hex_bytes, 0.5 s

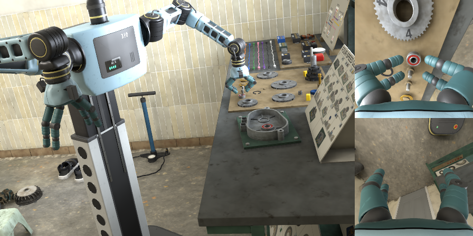R -316 362 904, 0 100 0, 62 0 78, 112, tips 19 -66 131, 19 66 131, -19 66 131, -19 -66 131. L 200 644 1784, 0 100 0, -100 0 4, 34, tips 19 25 110, 19 -25 109, -19 -25 110, -19 25 110. Base. Camera 677, -6 37 93, 99 16 0

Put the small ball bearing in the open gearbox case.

80080080080080080000080080080080080080080080080080080080080D7FB8B5800800800C748007CD7F28008418018008347F28007DB7F2800800800
